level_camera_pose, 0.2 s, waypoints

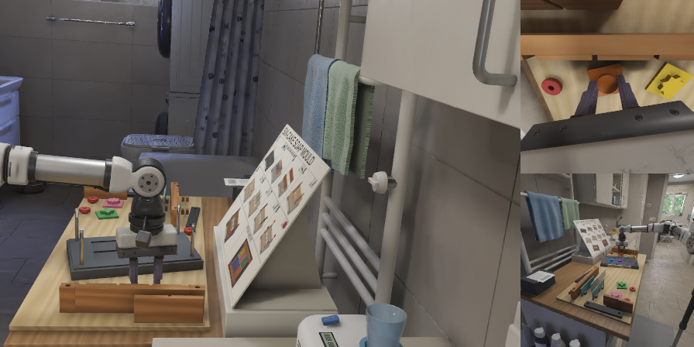R -190 519 1060, 0 100 0, -94 0 -34, 33. Camera 552, 2 25 97, 100 -7 0
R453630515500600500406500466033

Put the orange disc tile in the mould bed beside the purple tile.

R452629515500600500406500466000
